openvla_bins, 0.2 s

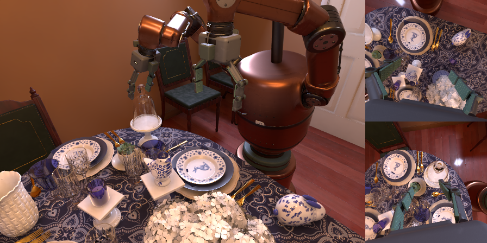R -175 -127 942, -27 66 70, 64 -42 64, 80. L 96 -62 659, 3 84 54, 63 40 -67, 138. Camera 723, -3 -84 -54

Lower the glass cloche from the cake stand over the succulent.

130 102 141 132 121 127 147 128 128 128 128 128 128 255
